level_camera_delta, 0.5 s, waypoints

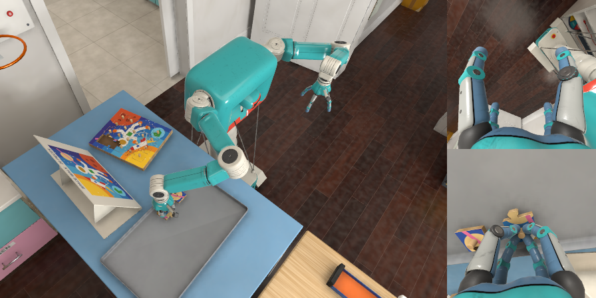R -188 1246 553, -1 100 1, -100 -1 5, 9, tips 0 -12 123, 11 0 124, 0 11 124, -11 0 124. L 488 1066 1039, 0 100 0, -65 0 -76, 126, tips 0 73 123, 73 0 123, 0 -73 123, -73 0 123. Base. Camera 1277, 4 82 58, 100 -5 0

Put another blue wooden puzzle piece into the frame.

R500470500500500500491t500510495i488500492m500486492r514500492
